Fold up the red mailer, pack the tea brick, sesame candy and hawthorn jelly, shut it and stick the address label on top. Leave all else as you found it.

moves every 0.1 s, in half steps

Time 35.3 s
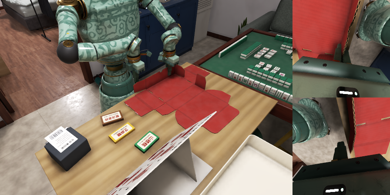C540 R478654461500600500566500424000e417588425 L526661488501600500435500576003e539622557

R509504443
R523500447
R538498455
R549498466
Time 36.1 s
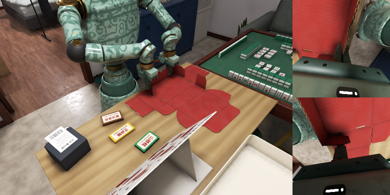C540 R496655448499600500566501424000e428588428 L526661488501600500434500575003e539622557

R543498542
R532498553
R517498553501500498500
R504498552
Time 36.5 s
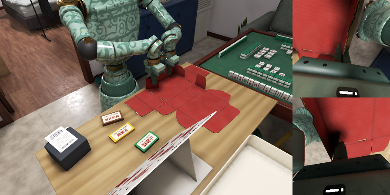C540 R503655458500600500565500424000e436589432 L526661488500600500435500576003e539622557

R495500543
R492500529
R498498499
R506494476
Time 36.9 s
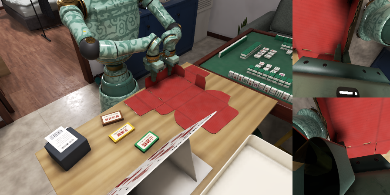C540 R503655464500600500566500425000e438589433 L526661488500600500435500576003e539622557

R502490455
R493484445
R483474447
R477468458500502500510
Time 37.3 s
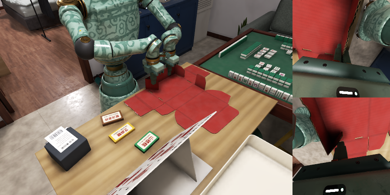C540 R501652453500600500565500424000e433586430 L526661488500600500435500576003e539622557

R484466467502514494508
R494468474506528492514
R498470473507534490500
R500472474507534488509
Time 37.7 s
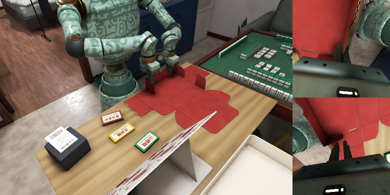C540 R499645446506600503551500414014e426583426 L526661488501600500435500576003e539622557

R500478474511534489500
R502484475512534492506
R503488473514532493500 L500498500498500504500
R505492474514532493505 L500496500496500505500
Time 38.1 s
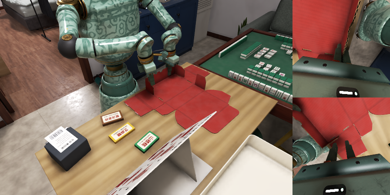C540 R500641440514598509527505404025e420582424 L526661488500600500435500576003e539622557

R505496472514532493500 L501496503493500506500
R505500472516532494504 L501494503492500508500
R505502472518532494500 L501494503494500508500
R505502472518530493505 L500494500494498508500
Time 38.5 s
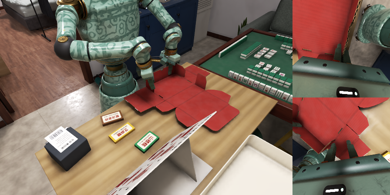C540 R501641434522596517503517401034e417583424 L526660488495600495435500576003e540623560

R505504472518530493500 L499496502495498507500
R506502470518532494505 L499496502496500505500
R506504470518532494500
R506504470516530494504 L499500502498500504500
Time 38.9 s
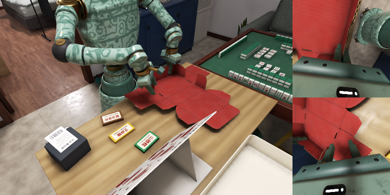C540 R503642427532592524480531407044e414586424 L526659488492599493435500576003e540623562

R506502470516530494500
R506502470518532494505
R506502470518532494500
R506504470518530494504
